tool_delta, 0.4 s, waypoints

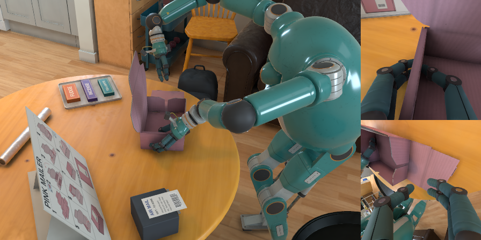R -29 875 1456, 23 82 -52, -24 57 79, 26, tips 0 -22 146, 12 21 147, -12 21 147. L -56 947 1106, -76 64 -7, -10 0 100, 4, tips 0 7 142, 12 -14 144, -12 -14 146. Base. Camera 970, 2 60 80, 100 -4 0

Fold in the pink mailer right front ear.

R480558525499501504499t500500500i500500500m500500500 L485498513499502499496t500490496i500506499m500515495 B500500500
